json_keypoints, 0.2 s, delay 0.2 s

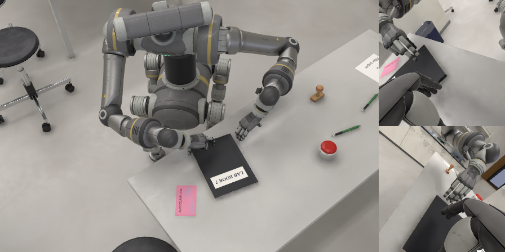R 581 178 34, -11 17 -98, -50 84 20, 81, tips 13 -11 103, 20 89 104, 5 90 105, -9 33 56, -18 33 50. L 469 361 32, -9 15 -98, -50 85 17, 81, tips 13 10 103, 18 -89 104, 3 -90 105, -11 -90 102, -24 -88 86. Camera 1526 326 1405, -60 -12 -79, -15 99 -4
{"right": {"points": [594.3, 157.9, 151.9, 606.4, 136.0, 24.2, 556.5, 220.9, 44.6], "thumb": [12.6, -10.6, 103.2], "index": [19.8, 88.9, 104.3], "middle": [5.2, 89.6, 105.3], "ring": [-8.5, 33.3, 55.6], "little": [-18.2, 32.6, 50.4]}, "left": {"points": [479.3, 343.1, 149.9, 443.6, 403.9, 40.5, 493.9, 318.5, 23.0], "thumb": [12.6, 10.3, 103.3], "index": [17.7, -89.0, 104.3], "middle": [3.4, -89.5, 105.3], "ring": [-10.6, -90.1, 102.1], "little": [-23.6, -87.9, 85.7]}}

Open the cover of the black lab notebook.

{"right": {"points": [593.8, 155.4, 141.9, 605.7, 133.8, 14.1, 555.8, 218.7, 34.7], "thumb": [12.5, -10.3, 103.3], "middle": [4.8, 89.6, 105.3], "ring": [-8.6, 33.3, 55.6], "little": [-18.0, 32.6, 50.3]}, "left": {"points": [478.6, 341.0, 140.1, 443.0, 401.8, 30.7, 493.3, 316.4, 13.2]}}
